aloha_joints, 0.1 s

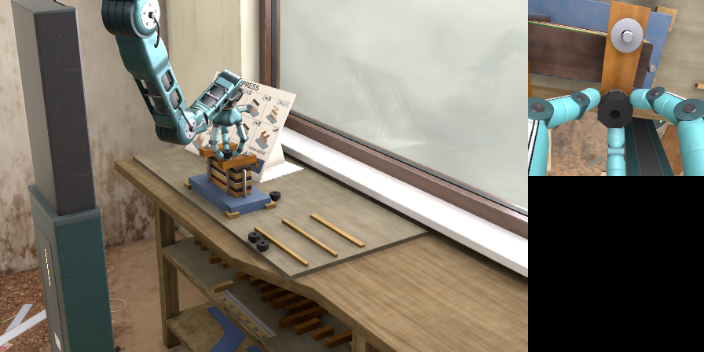R joints -30 20 90 25 -78 141, 458 268 198, 0 0 -100, -34 -94 0, 35, tips 0 -27 153, 22 13 152, -22 13 153. Torso joints 828. Base. Camera -487 -1534 926, 48 80 -37, 86 -51 0
[-0.521, 0.345, 1.572, 0.434, -1.367, 2.469, 0.24, 0.000, -0.027, 0.153, 0.022, 0.013, 0.152, -0.022, 0.013, 0.153, 0.828, 0.000, 0.000, 0.000]

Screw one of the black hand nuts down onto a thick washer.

[-0.476, 0.414, 1.460, 0.629, -1.549, 2.086, 0.26, 0.000, -0.028, 0.153, 0.023, 0.013, 0.152, -0.023, 0.013, 0.153, 0.828, 0.000, 0.000, 0.000]
